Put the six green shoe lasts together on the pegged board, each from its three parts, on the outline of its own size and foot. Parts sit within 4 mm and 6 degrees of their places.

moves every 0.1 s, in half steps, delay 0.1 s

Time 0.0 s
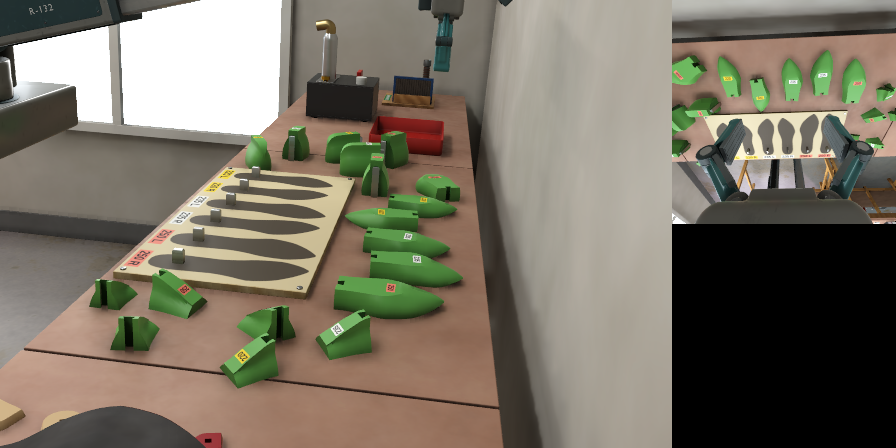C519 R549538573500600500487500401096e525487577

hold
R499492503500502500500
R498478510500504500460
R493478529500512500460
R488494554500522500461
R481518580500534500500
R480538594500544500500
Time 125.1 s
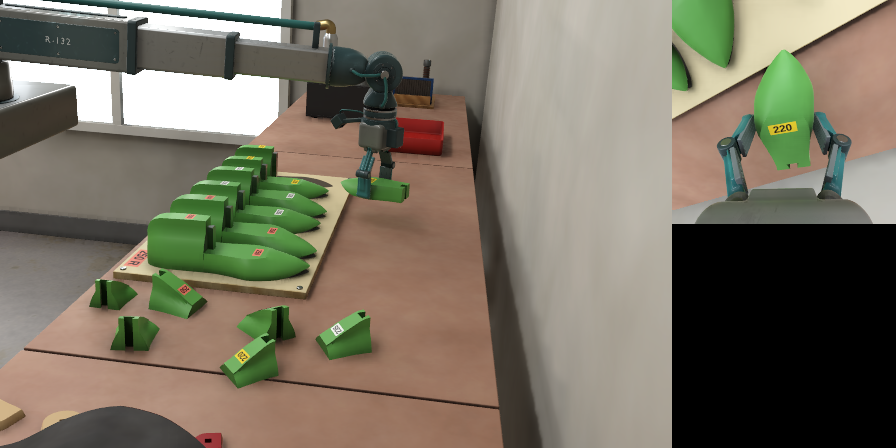C519 R526602609500600500558500581072e501544608

R477484533500548500500
R476486531500548500500
R476486531500550500500
R478486530500550500500
R478486530500548500500
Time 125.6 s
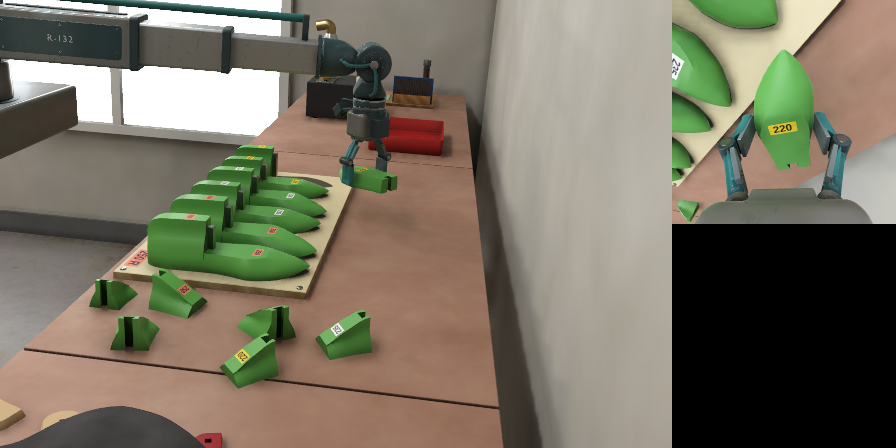C519 R521599615500600500581500559072e497542613

R479488529500548500500
R478488527500548500500
R478488527502550499500
R478488527502548499500
R479488529500548500500
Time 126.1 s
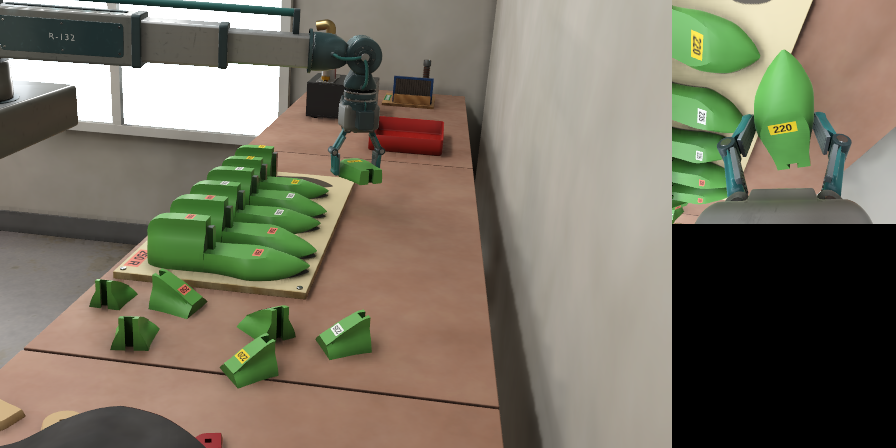C519 R517597621500600500596500527072e492539618

R479490529500548500500
R478490527500550500500
R478490527500550500500
R478488527501548502500
R481490528501548502500
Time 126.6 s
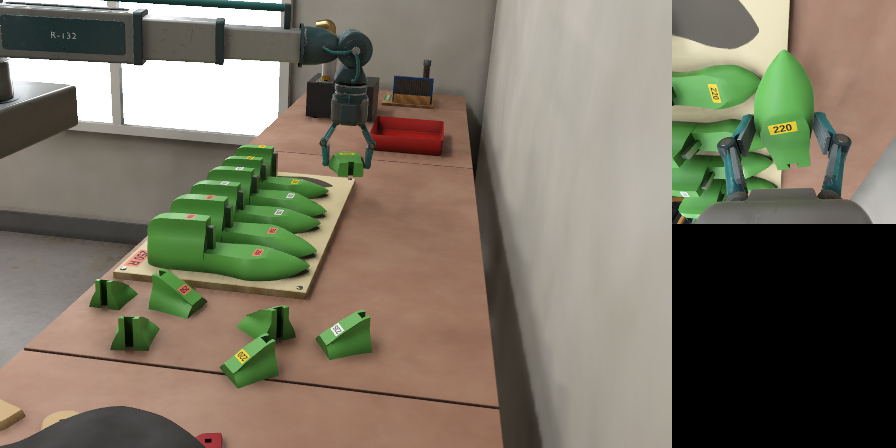C519 R512595627500600500600500492072e488538623

R480490526500548500500
R480490526500550500500
R478490527500550500500
R478490527500548500500
R478492527500548500500
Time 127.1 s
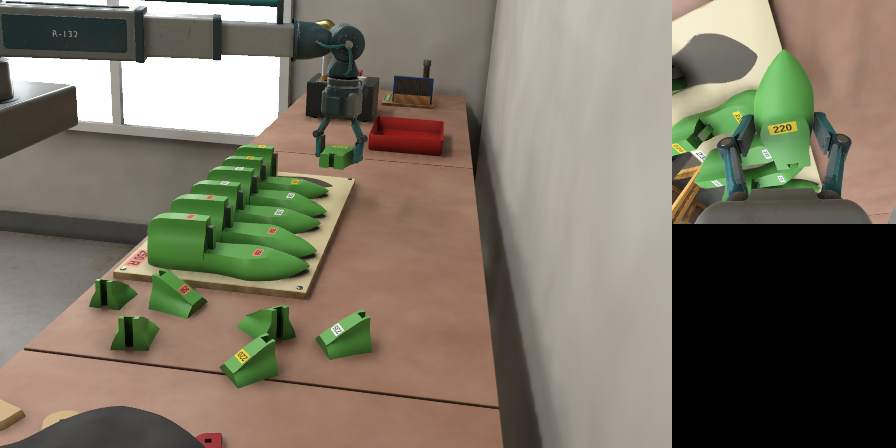C519 R508593632500600500590500457072e484536628

R478492527500548500500
R478492527500550500500
R479490529500548500500
R479490529500548500500
R479490529500548500500
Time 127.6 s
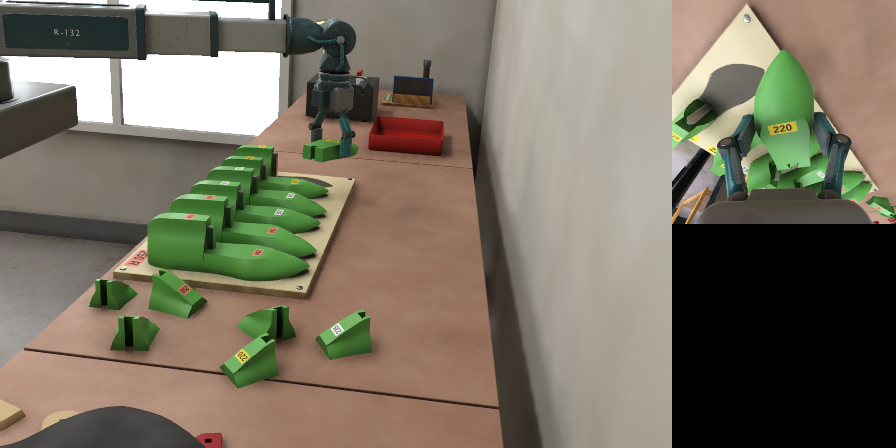C519 R504591638500600499570500429072e480535633

R478492527500550500500
R479492529500550500500
R478492530500550500500
R478492530502548499500
R476494531502548499500
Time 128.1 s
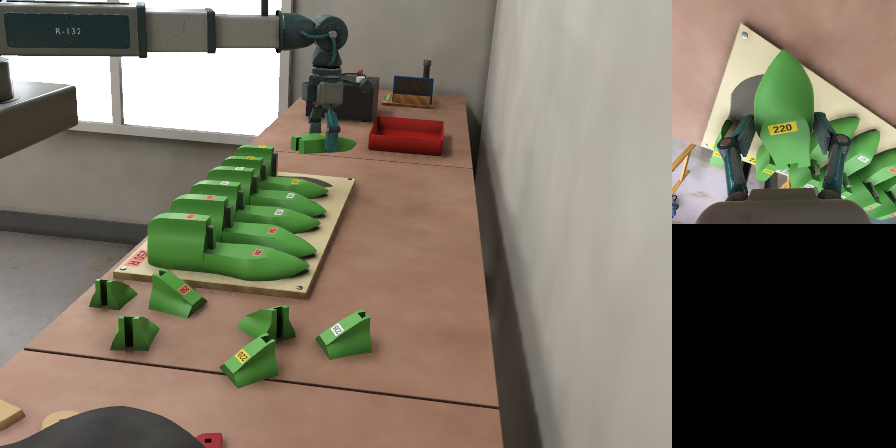C519 R499590644500600499541499409072e476533638

R476494531500548500500
R476494531501548502500
R476494531501548502500
R475496534500550500500
R473500535500550500500
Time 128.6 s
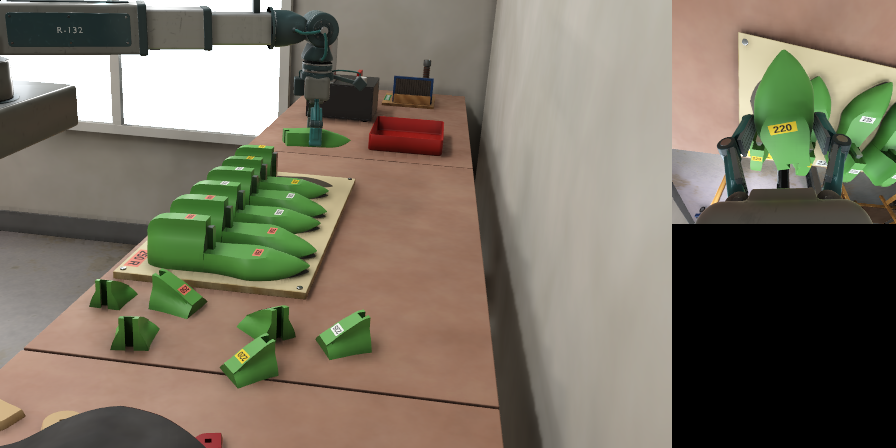C519 R494589651500600500507500400072e471532643

R475502534500548500500
R476506531500542500500
R480510526500534500500
R484518522500526500500
R490520515500518500500
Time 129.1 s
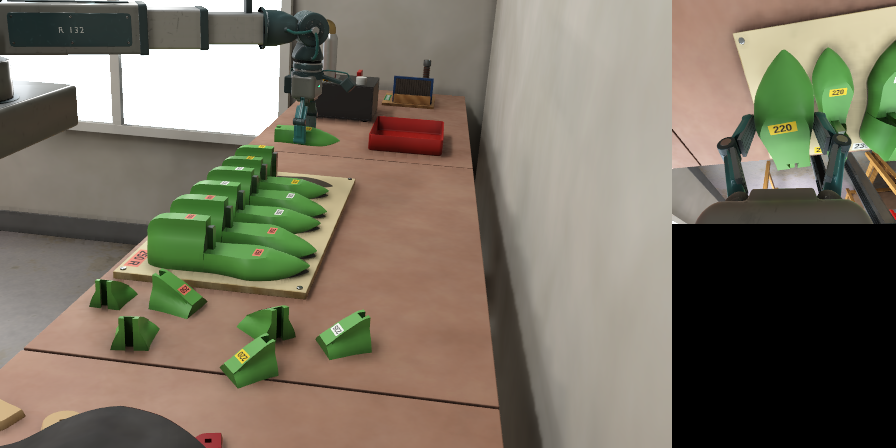C519 R489590657500600499476499403072e466533649

R495520507
R497514504
R500510500
hold
hold
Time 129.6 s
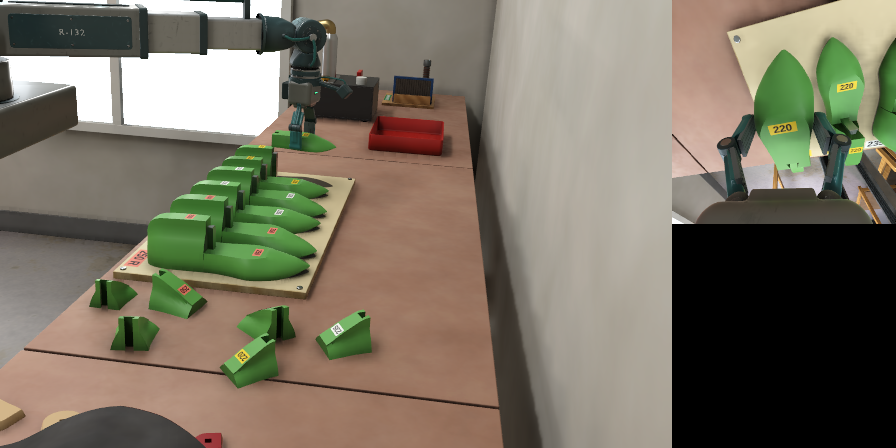C519 R488594659500600500470500405072e465536651

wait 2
R498508501
R496516502
R496522502
R498522501
R500520500
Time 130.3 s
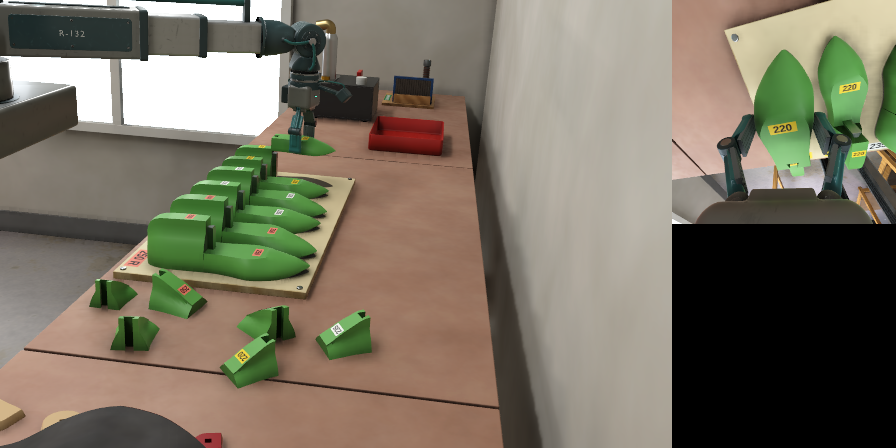C519 R488596659500600500470499405072e465538651

R500518500
R500518500
R500518500
R500522500
R500522500
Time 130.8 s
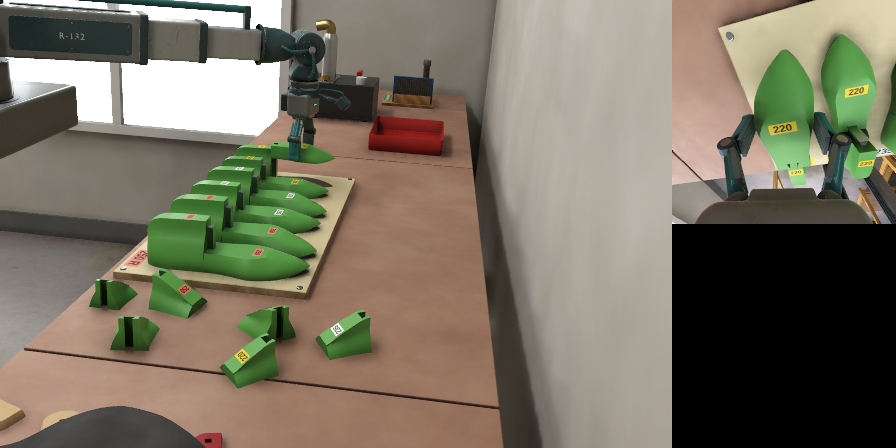C519 R488601659500600500470500405072e465543651

R500516500
R500508500
hold
hold
hold
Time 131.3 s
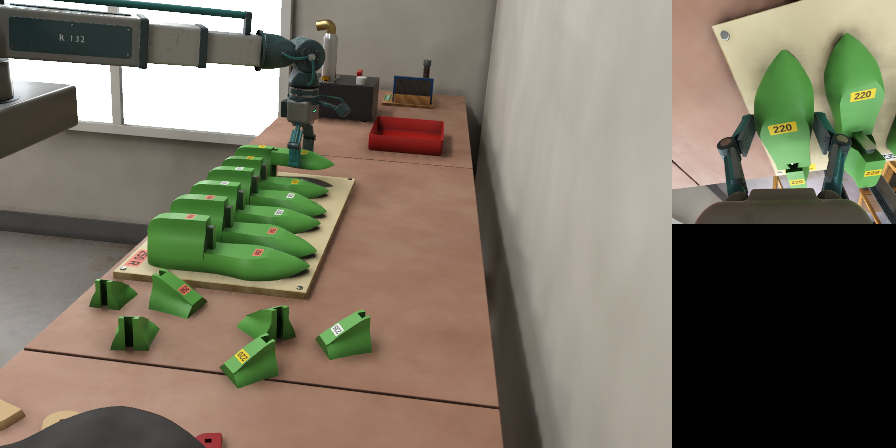C519 R488603659500600500470500405072e465545651

R500514500
R500530500
R500546500
R500548500
R500540500
R500530500
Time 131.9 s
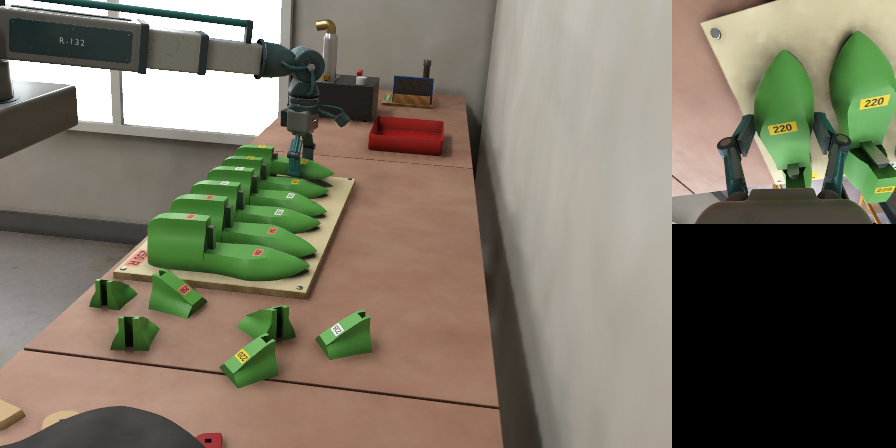C519 R488610659500600500470500405072e465550651

R500516500
R500508500500500500510
R500506500500500500509
hold
hold
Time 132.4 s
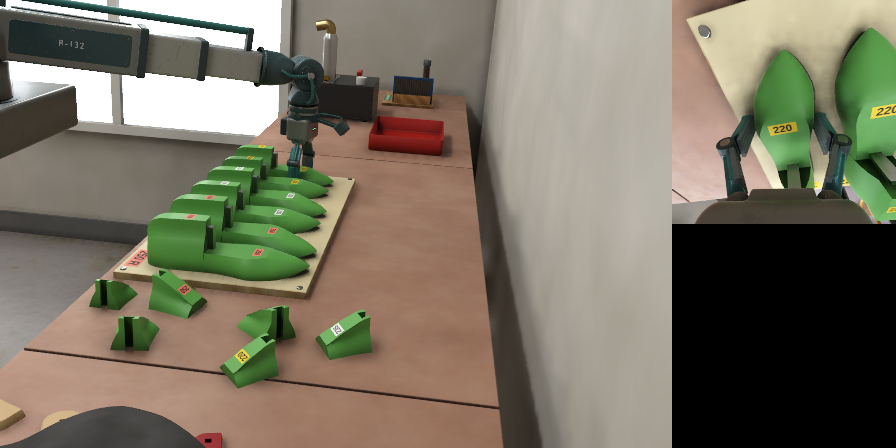C519 R488613659500600500470500405077e465553651

R500496500
R500480500
R499458498
R497428495
R495406487500496500469
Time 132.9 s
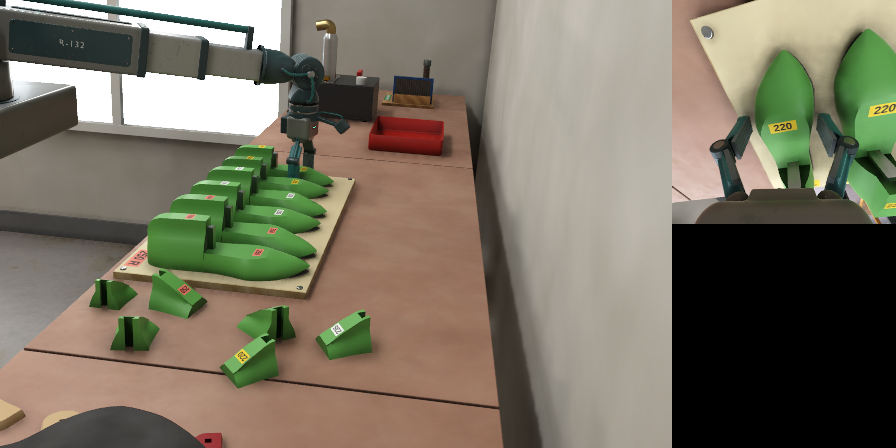C519 R488611659500600500470500405081e465551651

R486402460500490500500
R473412428500482500500
R460434399500474500500
R454454379500468500500
R450472372500464500500
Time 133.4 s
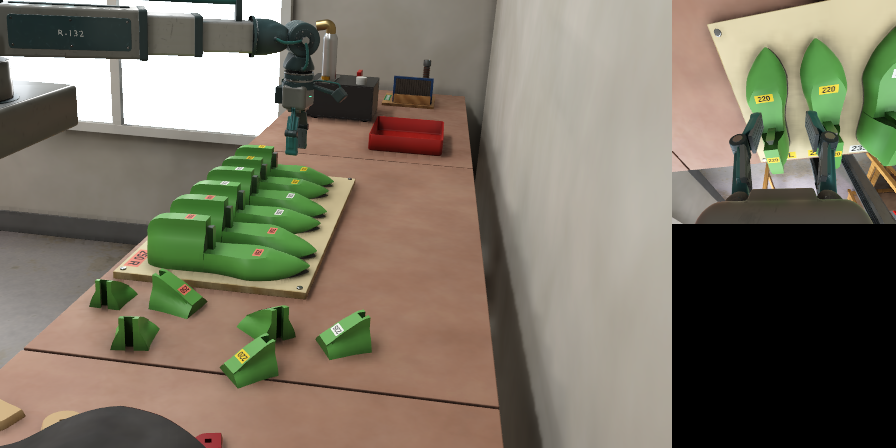C519 R484592647500600500481500402050e458535638

R450484368500462500500
R449492366498460501500
R449496366498458501500
R449500366498456501500
R449502366500456500500
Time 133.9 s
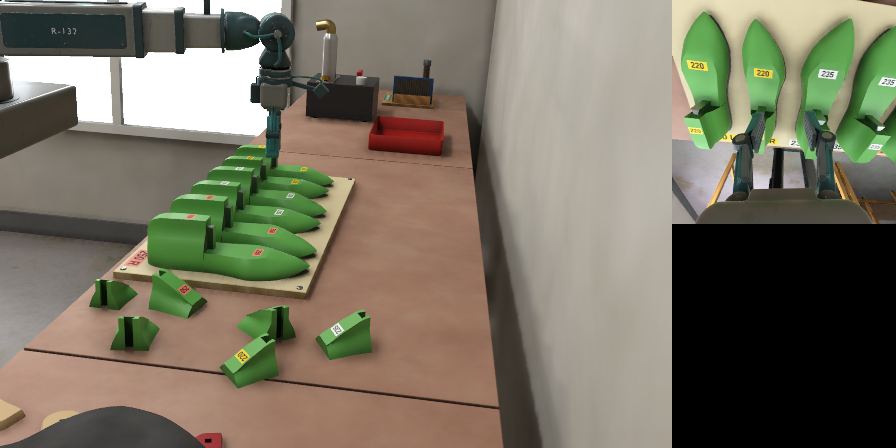C519 R474589622500600500506500400050e449533619

R449502366500454500500
R449502366498454501500
R449502366497454499500
R449502366497454499500
R449502366497452499500
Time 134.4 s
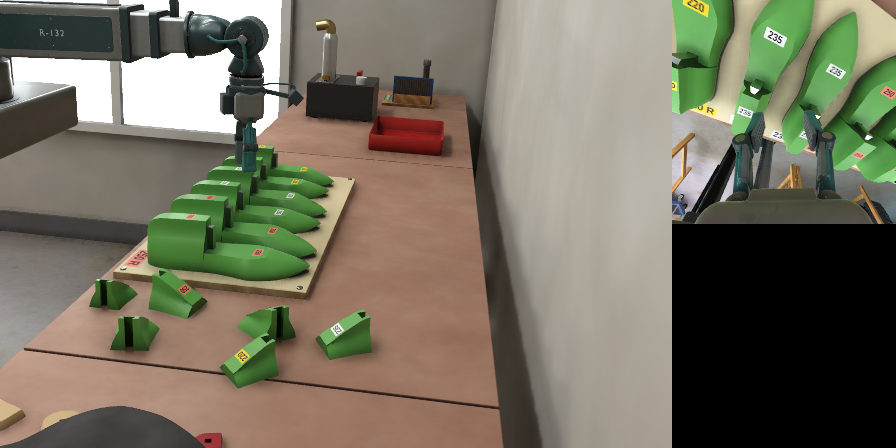C519 R463589591500600501541500409050e436533591

R449502366498452501500
R451502365498452501500
R451502365498454501500
R449500366498454501500
R449500366498454501500
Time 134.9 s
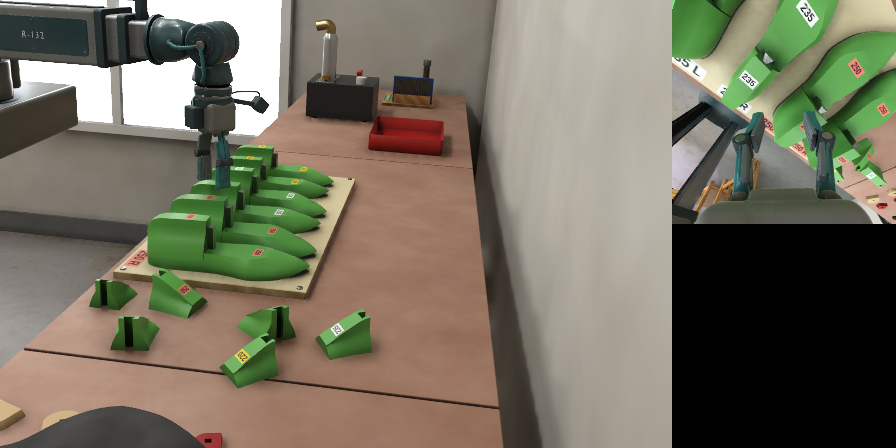C519 R453590566500600501566500425050e429533574

R449500366498454501500
R451502365498454501500
R451504365498456501500
R451504365498456501500
R449508366497458499500
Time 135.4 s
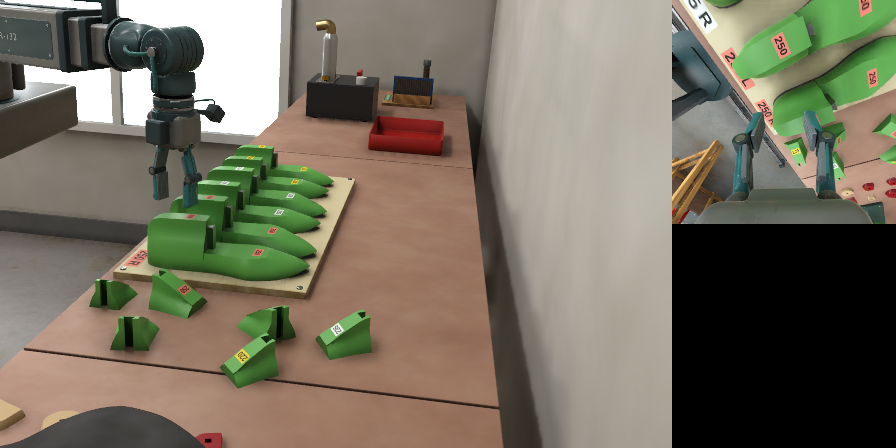C519 R442590538500600500587500451050e421534551

R449512366497460499500
R450520368500462500500
R453528373498466501500
R461538392498472501500
R469546417498478501500
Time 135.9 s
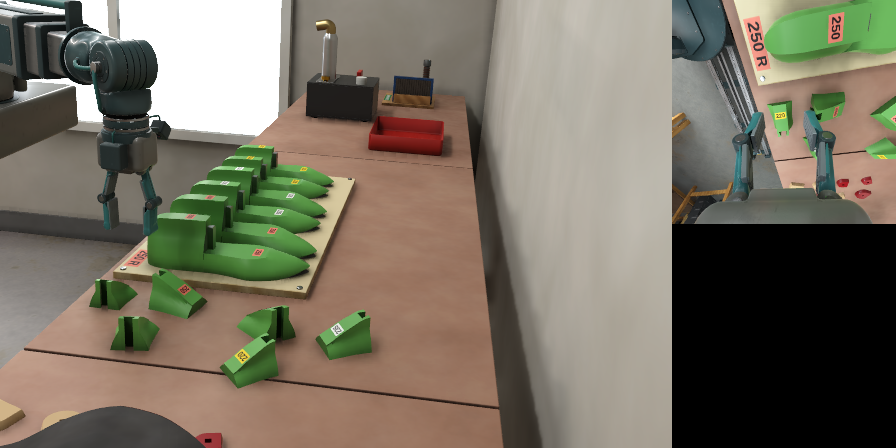C519 R432593511500600501597500477050e414536528

R482544449
R492538472
R497524490498498501500
R498512496
hold
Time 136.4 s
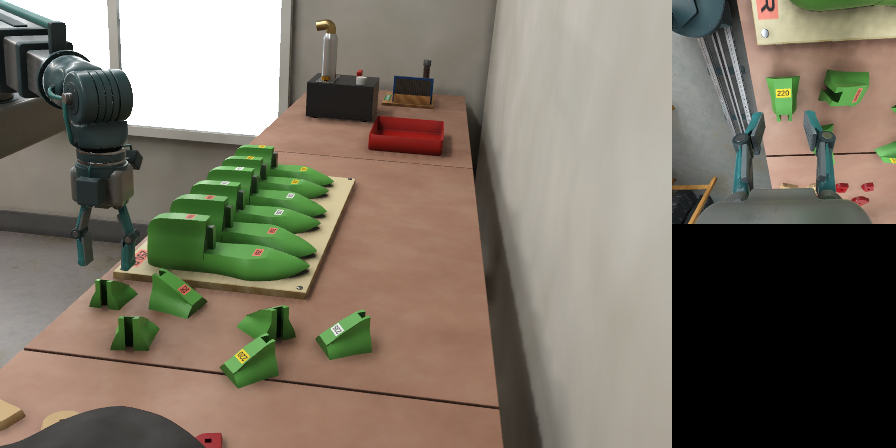C519 R428601499500600500599500487050e411543518

R500502500
hold
hold
R501512502
R501526502
R501536502
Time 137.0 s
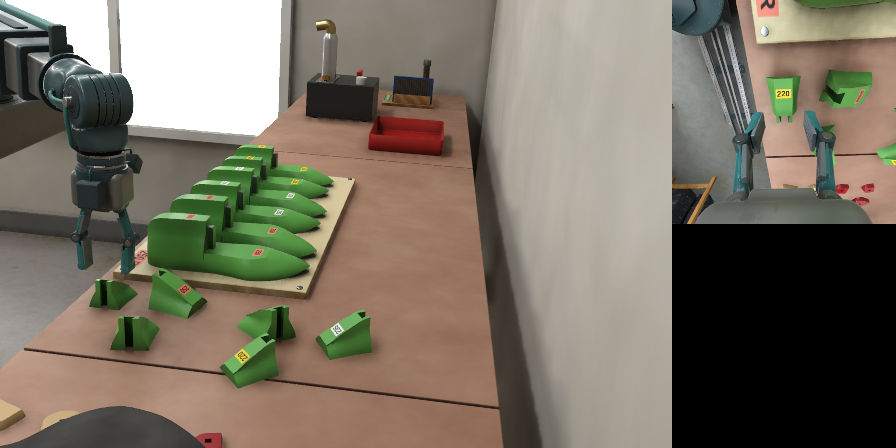C519 R428603499500600500599500487050e411543518

R501538502
R500532500
R500526500
hold
R500508500
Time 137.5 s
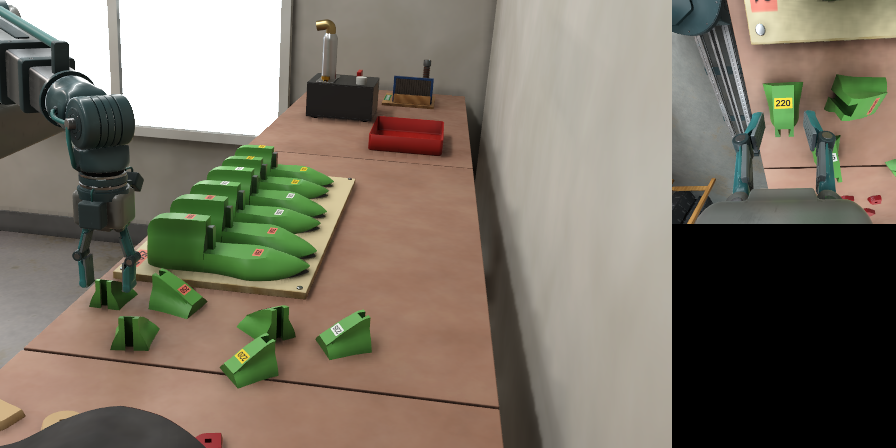C519 R428610499500600500599500487050e412549518

hold
R500500500500498500460
R500500500500498500460
R500500500500500500460
R500500500500500500460
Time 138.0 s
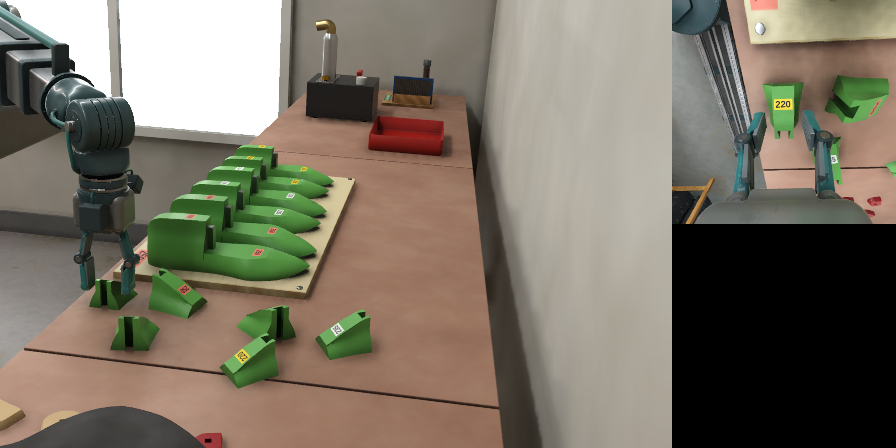C519 R428610499500600500599500488042e412550518

R500500500500500500463
hold
R500496500
R500478500
R499454503
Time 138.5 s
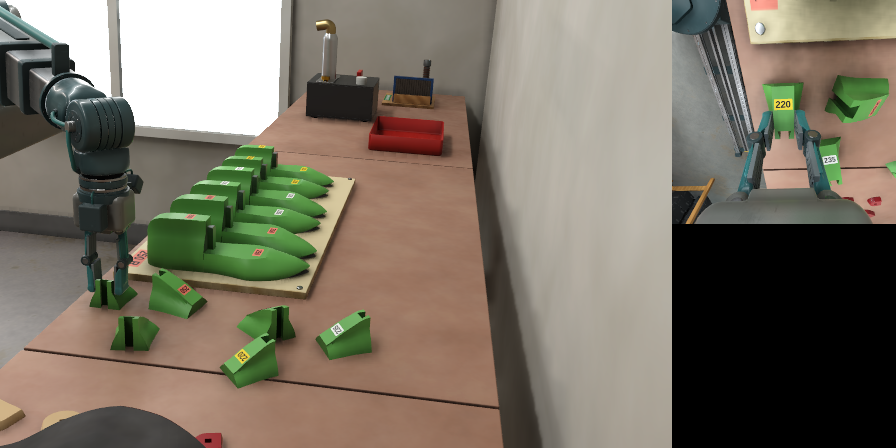C519 R428609499500600500599500488026e412549518

R502422512500502500500
R508400528502506499500
R518396556502514499500
R527406585500520500500
R534426611500526500500
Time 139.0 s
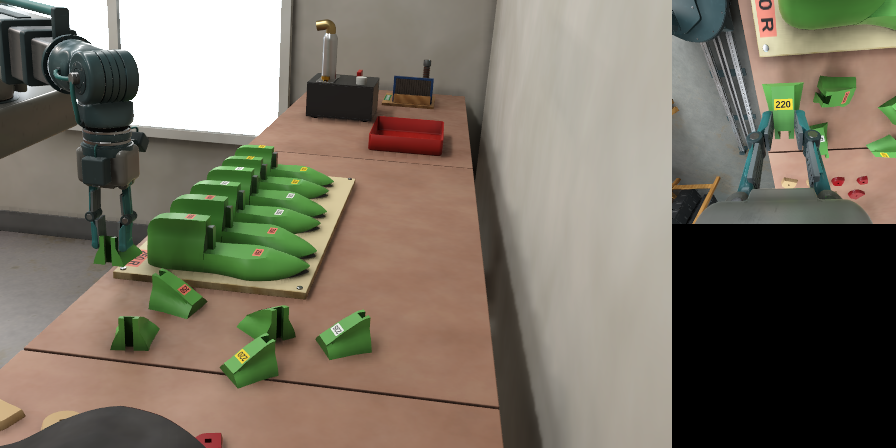C519 R430591507500600500598500482026e413534525

R537446625500530500500
R539464633502534499500
R541476637502536499500
R542486639502538499500
R542492639502540499500
